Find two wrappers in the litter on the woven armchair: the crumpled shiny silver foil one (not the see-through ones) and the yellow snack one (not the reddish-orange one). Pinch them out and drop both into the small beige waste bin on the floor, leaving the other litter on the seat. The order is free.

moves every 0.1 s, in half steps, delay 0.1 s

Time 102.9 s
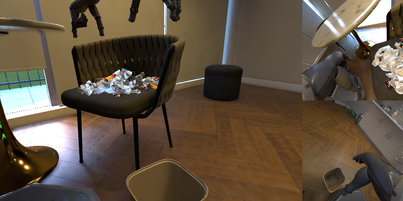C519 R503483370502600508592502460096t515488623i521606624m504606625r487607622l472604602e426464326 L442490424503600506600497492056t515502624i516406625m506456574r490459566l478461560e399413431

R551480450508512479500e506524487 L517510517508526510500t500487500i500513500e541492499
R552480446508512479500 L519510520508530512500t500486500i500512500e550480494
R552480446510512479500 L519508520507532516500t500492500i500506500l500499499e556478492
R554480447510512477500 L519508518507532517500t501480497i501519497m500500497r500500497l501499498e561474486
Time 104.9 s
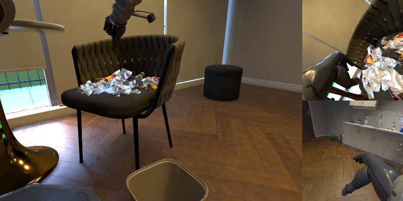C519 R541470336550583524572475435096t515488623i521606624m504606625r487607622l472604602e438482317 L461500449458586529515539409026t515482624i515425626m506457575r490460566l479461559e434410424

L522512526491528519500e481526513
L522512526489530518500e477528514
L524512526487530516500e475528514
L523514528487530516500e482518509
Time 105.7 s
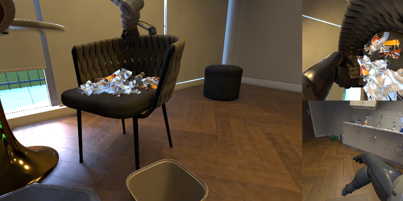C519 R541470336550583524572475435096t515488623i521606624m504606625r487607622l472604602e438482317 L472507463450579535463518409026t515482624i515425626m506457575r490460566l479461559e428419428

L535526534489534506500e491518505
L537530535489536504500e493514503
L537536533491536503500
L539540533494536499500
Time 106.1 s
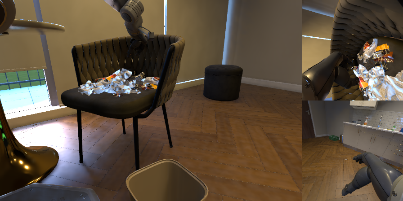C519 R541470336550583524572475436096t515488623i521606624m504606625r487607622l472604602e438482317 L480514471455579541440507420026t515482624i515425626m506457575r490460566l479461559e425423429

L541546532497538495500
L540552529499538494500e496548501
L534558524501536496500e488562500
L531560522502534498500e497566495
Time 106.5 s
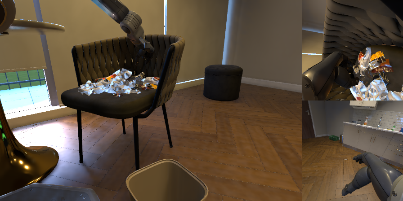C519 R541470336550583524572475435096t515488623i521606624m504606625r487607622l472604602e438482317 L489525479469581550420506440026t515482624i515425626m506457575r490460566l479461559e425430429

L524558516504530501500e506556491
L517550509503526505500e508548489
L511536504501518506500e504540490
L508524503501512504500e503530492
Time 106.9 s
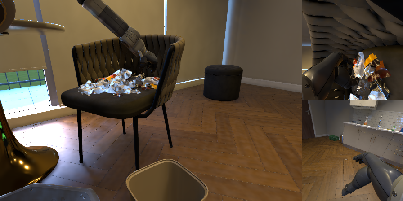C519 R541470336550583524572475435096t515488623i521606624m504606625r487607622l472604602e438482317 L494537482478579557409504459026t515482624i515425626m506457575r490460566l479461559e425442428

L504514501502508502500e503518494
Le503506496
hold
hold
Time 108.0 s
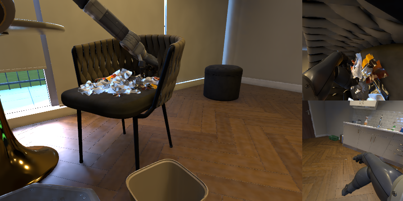C519 R541470336550583524572475435096t515488623i521606624m504606625r487607622l472604602e438482317 L495540483479579558407503463026t515482624i515425626m506457575r490460566l479461559e426446427

hold
L498500498
L497512495
L495526493
L495536493
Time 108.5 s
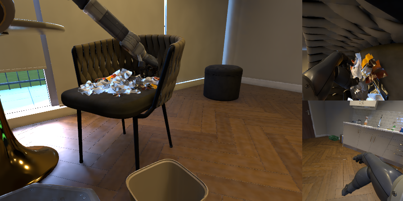C519 R541470336550583524572475435096t515488623i521606624m504606625r487607622l472604602e438482317 L494541483479579558407503463026t515482624i515425626m506457575r490460566l479461559e426447426

L495538495
L499534496
L501526496500500500500
L498518498
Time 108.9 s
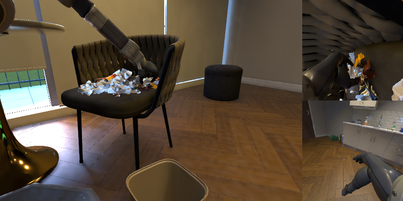C519 R541470336550583524572475435096t515488623i521606624m504606625r487607622l472604602e438482317 L494549482479579558407503463026t515482624i515425626m506457575r490460566l479461559e427454424

L498510498
hold
hold
hold
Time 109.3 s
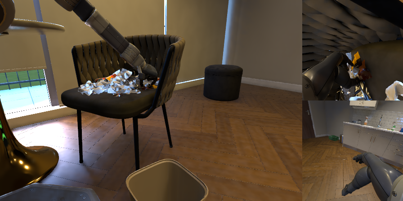C519 R541470336550583524572475435096t515488623i521606624m504606625r487607622l472604602e438482317 L494552482479579558407503463026t515482624i515425626m506457575r490460566l479461559e428456422

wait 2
Lt500495500i500506500
hold
Lt500495500i500506500
Lt500496500i500507499
Lt500496500i500507500
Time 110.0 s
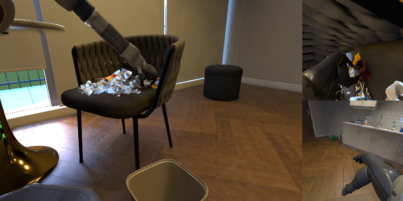C519 R541470336550583524572475435096t515488623i521606624m504606625r487607622l472604602e438482317 L494552482479579558407503463018t515477624i515431626m506457574r490460566l479461559e428456422

Lt500496500i500506500
Lt500496500i500505500
Lt500496500i501506500
Lt500496500i501506500
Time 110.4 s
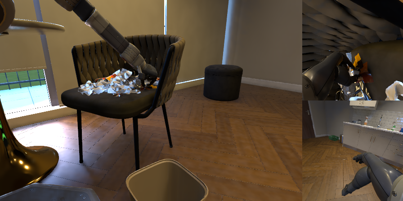C519 R541470336550583524572475435096t515488623i521606624m504606625r487607622l472604602e438482317 L494552482479579558407503463010t515472624i515438626m506457574r490460566l479461559e428456422

Lt500496500i501506500
Lt500495500i500506500
Lt500495500i500506500
Lt500495500i501507499
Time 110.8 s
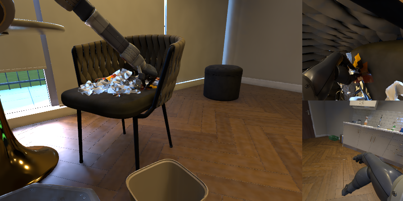C519 R541470336550583524572475435096t515488623i521606624m504606625r487607622l472604602e438482317 L494552482479579558407503463002t515467624i516445626m506457574r490460566l479461559e428456422

Lt500495500i501507498
Lt500494500
Lt500494500
Lt500492499
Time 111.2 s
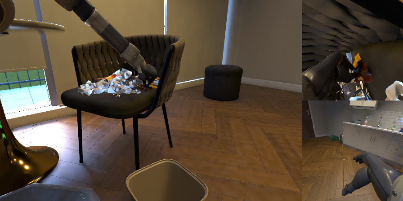C519 R541470336550583524572475435096t515488623i521606624m504606625r487607622l472604602e438482317 L494552482479579558407503463000t515464625i517449625m506457575r490460566l479461559e428456422

Lt501491499
Lt501492497i501506498m500500499
Lt502484494i503515494m500500497r500500498l500500498
Lt503477490i504523490r500500497
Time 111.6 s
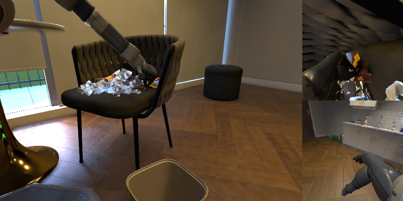C519 R541470336550583524572475435096t515488623i521606624m504606625r487607622l472604602e438482317 L494552482479579558407503463000t514461625i517448626m506456574r490460566l479461559e428456422

Lt503475489i504524489m500500497l501500497
Lt502475490m500500497r500500497
Lm500500497r500500497l501499498
L500496498m500500497r500500497l500500498
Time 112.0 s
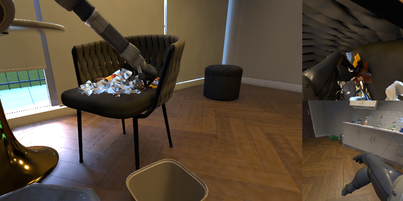C519 R541470336550583524572475435096t515488623i521606624m504606625r487607622l472604602e438482317 L494552482479579558407503463000t515461625i517449626m506456570r490460562l479461556e428456422

L498488498m500500497r500500497l500500498
L498480500m500500497l500500498
L498472500m500500497r500499497l500499498
L500464498m500500497l500499498
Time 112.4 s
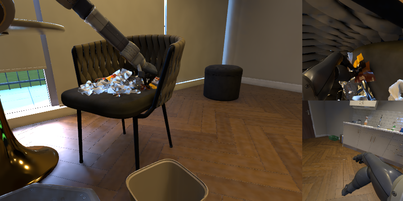C519 R541470336550583524572475435096t515488623i521606624m504606625r487607622l472604602e438482317 L494550482479579558407503463000t514461625i517449626m506456566r491460559l479460554e427455423

L500458498m500499498l500499498
L498452500m500499498r499499499
L498456500l500499499
L500464498r499499499
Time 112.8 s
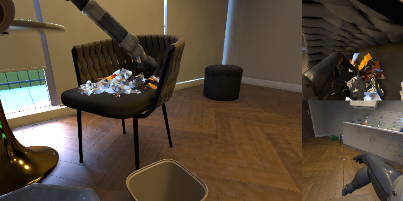C519 R541470336550583524572475435096t515488623i521606624m504606625r487607622l472604602e438482317 L494540482479579558407503463000t514461625i517449626m506455563r490459557l478459551e425447427

L500480498r500498499
hold
hold
hold
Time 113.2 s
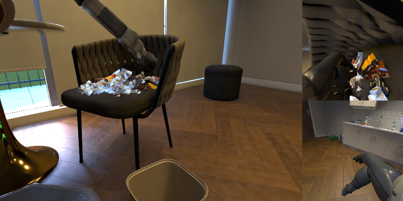C519 R541470336550583524572475435096t515488623i521606624m504606625r487607622l472604602e438482317 L494537482479579558407503463000t514461625i517449626m506455563r490457556l478458551e424443428

hold
hold
hold
hold
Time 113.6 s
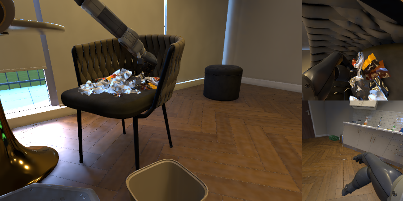C519 R541470336550583524572475435096t515488623i521606624m504606625r487607622l472604602e438482317 L494537482479579558407503463000t514461625i517449626m506455563r490457556l478458551e424443428

hold
hold
hold
hold
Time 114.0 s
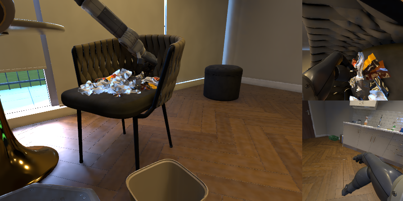C519 R541470336550583524572475435096t515488623i521606624m504606625r487607622l472604602e438482317 L494537482479579558407503463000t514461625i517449626m506455563r490457556l478458551e424443428

hold
hold
hold
hold
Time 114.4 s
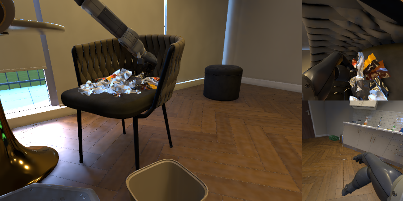C519 R541470336550583524572475435096t515488623i521606624m504606625r487607622l472604602e438482317 L494537482479579558407503463000t514461625i517449626m506455563r490457556l478458551e424443428

hold
hold
hold
hold
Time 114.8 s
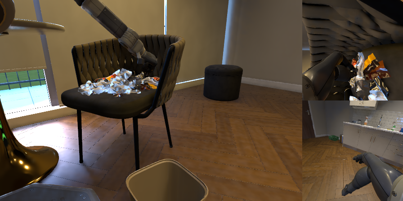C519 R541470336550583524572475435096t515488623i521606624m504606625r487607622l472604602e438482317 L494537482479579558407503463000t514461625i517449626m506455563r490457556l478458551e424443428

hold
hold
hold
hold
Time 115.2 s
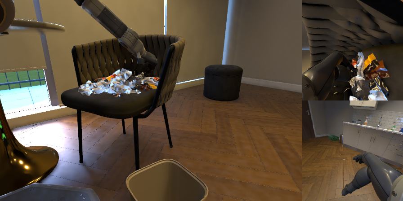C519 R541470336550583524572475435096t515488623i521606624m504606625r487607622l472604602e438482317 L494537482479579558407503463000t513461625i517449626m506455563r490457556l478458551e424443428

hold
hold
hold
hold
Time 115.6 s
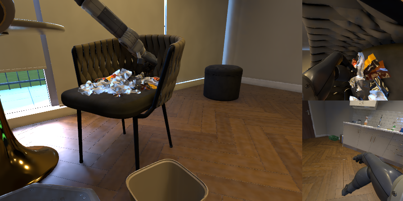C519 R541470336550583524572475435096t515488623i521606624m504606625r487607622l472604602e438482317 L494537482479579558407503463000t513461625i517449626m506455563r490457556l478458551e424443428

hold
hold
hold
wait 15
L498482487496496497500
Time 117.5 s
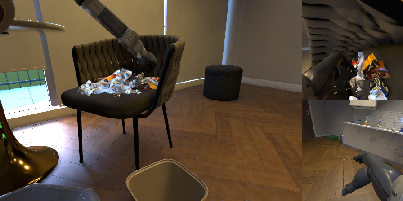C519 R541470336550583524572475435096t515488623i521606624m504606625r487607622l472604602e438482317 L494537482479579558407503463000t513461625i517449626m506455563r490457556l478458551e424443428

L494464475491490494500
L489454459489484496500
L481454444484482501500
L476454429479478504500
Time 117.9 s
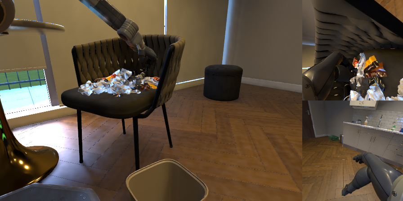C519 R541470336550583524572475435096t515488623i521606624m504606625r487607622l472604602e438482317 L492530475477583550411503455000t513461625i517449626m506455563r490457556l478458551e421437430

L474458418478474508500
L477466413478472512500
L481474411476472512500
L485482412476472512500
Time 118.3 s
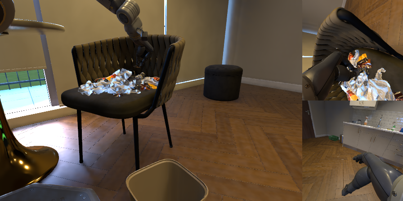C519 R541470336550583524572475435096t515488623i521606624m504606625r487607622l472604602e438482317 L486522457464588530421489439000t513461625i517448626m506455563r490457556l478458551e420427431

L489488411476472510500
L493496410476472508500
L497504410479470506500
L504510409479470504500
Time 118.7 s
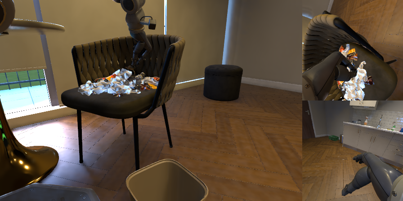C519 R541470336550583524572475435096t515488623i521606624m504606625r487607622l472604602e438482317 L483520437455589506437473427000t513461625i517449626m506455563r490457556l478458551e424424430

L510516410479470502500e528534491
L514524411480468499500
L517532412482468497500
L521538414483468493500
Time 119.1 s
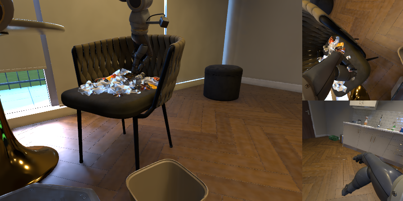C519 R541470336550583524572475435096t515488623i521606624m504606625r487607622l472604602e438482316 L486525416456588481456461420000t512460625i517449626m506455563r490457556l478458551e429431428

L525544415486468489500
L529550416488468486500
L533556418489470482500
L532560422491472480500
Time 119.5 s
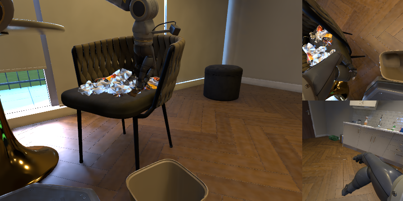C519 R541470336550583524572475435096t515488623i521606624m504606625r487607622l472604602e438482316 L492536397471588463472455415000t512460625i517449626m506455563r490457556l478458551e435441424

L531564426494472479500
L530568430496474475500e513564470
L530572432499474473500e510568465
L529578436501476472500
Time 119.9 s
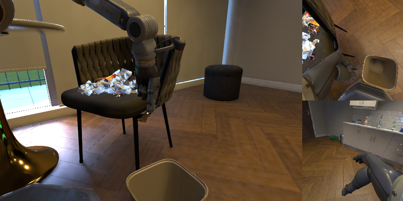C519 R541470336550583524572475435096t515488623i521606624m504606625r487607622l472604602e438482316 L500551380495589455482454413000t512460625i517449626m506455563r490457556l478458551e439454418

L527580440501478470500
L522584443503478470500
L520588447505478470500
L516590454503480472500
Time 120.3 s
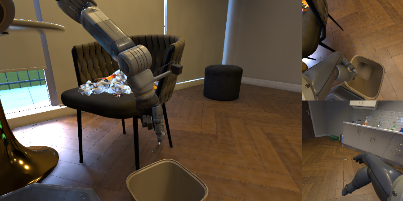C519 R541470336550583524572475435096t515488623i521606624m504606625r487607622l472604602e438482317 L507569367521588457488459410000t512461625i517449626m506455563r490457556l478458551e442469407

L511586461500482478500e506558428
L505576470498486486500e516538434
L504564478496490489500e518522442
L502548488495492493500e518512454
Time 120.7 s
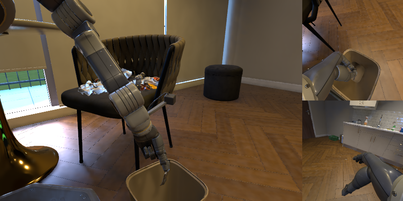C519 R541470336550583524572475435096t515488623i521606624m504606625r487607622l472604602e438482317 L510588359538583460493459409000t512461625i517449626m506455563r490457556l478458551e444481391

L501532494496494497500i504522490
L499516496498498500500t505484494i503514494m500500503r500501502l500501501
Lt504499498i500498499m500501506r500501504l500501503
L500498500t502510499i497486500m500501510r500503507l501503506
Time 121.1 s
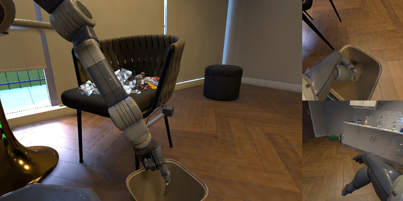C519 R541470336550583524572475435096t515488623i521606624m504606625r487607622l472604602e438482317 L510594357542581459495457410000t514461625i520449626m506456564r490458557l478459552e446483384

Lt501512500i494485500m500501508r500502508l501502507
Lt500512501i496487500m500500505r500501505
Lt500505500i499496500r500500502
L500498500t500501500r500500501
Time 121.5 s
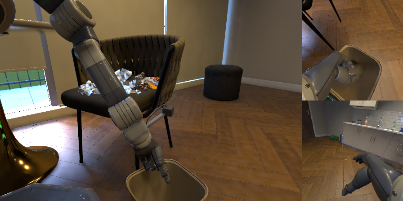C519 R541470336550583524572475435096t515488623i521606624m504606625r487607622l472604602e438482317 L510594358541581459495457410013t515472624i515434625m506456574r490460565l479461559e446483384

Lr500500501
hold
hold
hold
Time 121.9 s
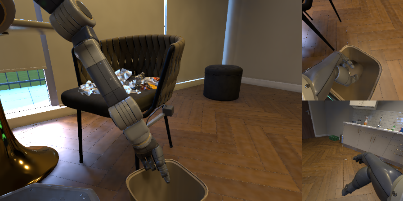C519 R541470336550583524572475435096t515488623i521606624m504606625r487607622l472604602e438482317 L510594358541581459495457410012t515472624i515434625m506456574r490460566l479461559e446483384

hold
hold
hold
hold
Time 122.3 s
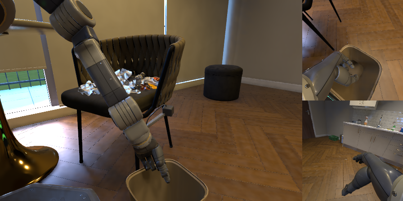C519 R541470336550583524572475435096t515488623i521606624m504606625r487607622l472604602e438482317 L510594358541581459495457410012t515472624i515434625m506456574r490460566l479461559e446483384

hold
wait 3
L499480504t500501500i500499500
L501458508502498498500t500507500i500492500
L499440516
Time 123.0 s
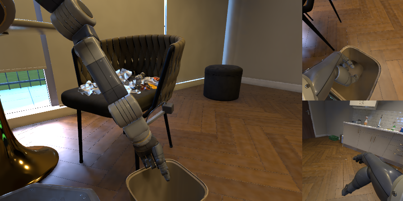C519 R541470336550583524572475435096t515488623i521606624m504606625r487607622l472604602e438482317 L510591358542581459495457410013t515473624i515434625m506456574r490460566l479461559e446483386

L496430522504498499500t500506500
L496418534505496497500
L495410542505494497500t500501500
L493410550505494497500
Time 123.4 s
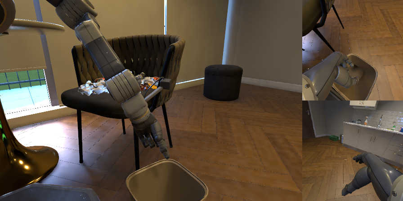C519 R541470336550583524572475435096t515488623i521606624m504606625r487607622l472604602e438482317 L510574365545581463497460408023t515480624i515427626m506456574r490460566l479461559e444475398

L491414553505496497500
L488416559505494495500
L485420562505492495500
L484424566507492495500
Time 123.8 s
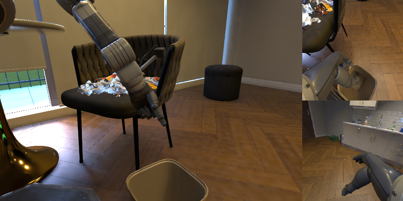C519 R541470336550583524572475435096t515488623i521606624m504606625r487607622l472604602e438482317 L508555377549581468500463407024t515480624i515426626m506456574r490460566l479461559e439464413

L482428570509492495500
L479432573509490495500
L477436575509490493500
L476442579511490494500
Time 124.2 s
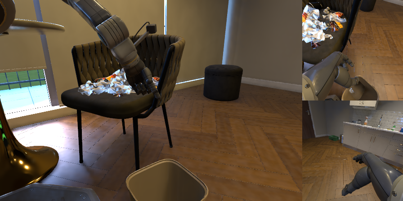C519 R541470336550583524572475435096t515488623i521606624m504606625r487607622l472604602e438482317 L504539394554581477505469405024t515480624i515426626m506456574r490460566l479461559e430453423

L475448583511490496500
L477454585511490496500
L479458588513490496500
L480466592514492498500
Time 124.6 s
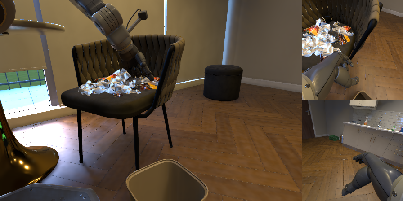C519 R541470336550583524572475435096t515488623i521606624m504606625r487607622l472604602e438482317 L498528413558580488512477403024t515480624i515426626m506456574r490460566l479461559e420443429

L481474594514492498500
L485482597513492498500
L489490598512494500500
L495498599512496502500
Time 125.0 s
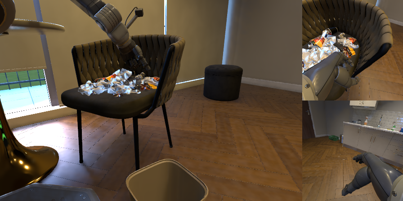C519 R541470336550583524572475435096t515488623i521606624m504606625r487607622l472604602e438482317 L495524435559580499517487402024t515480624i515426626m506456574r490460566l479461559e411436432

R500500498 L501506600512496502500
L507516599510496502500e513506498
L510526593510498504500e523512496
L513534586510500504500e530524493
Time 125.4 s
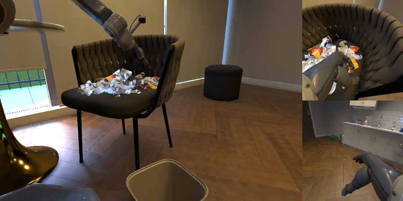C519 R541470336550583524572475435096t515488623i521606624m504606625r487607622l472604602e438482317 L496527458558581507520494402024t515480624i515426626m506456574r490460566l479461559e411435432

L515540576508500503500
L512542561506500503500
L509540544506498501500
L505534527506498501500
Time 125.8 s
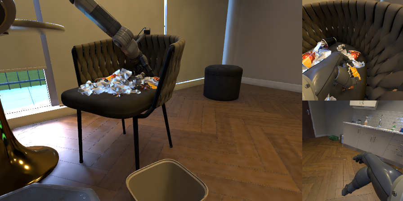C519 R541470336550583524572475435096t515488623i521606624m504606625r487607622l472604602e438482317 L498536474556582511519500402024t515480624i515426626m506456574r490460566l479461559e418442430

L504526513
L499514504
L500504498
hold
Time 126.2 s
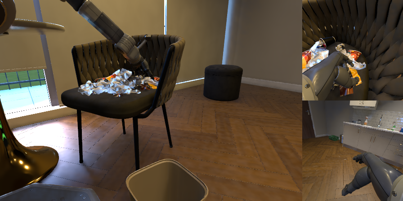C519 R541470336550583524572475435096t515488623i521606624m504606625r487607622l472604602e438482317 L499541478556582513520502402024t515480624i515426626m506456574r490460566l479461559e421448428

hold
L498512500502498498500
L498528500
L498536500500496500500
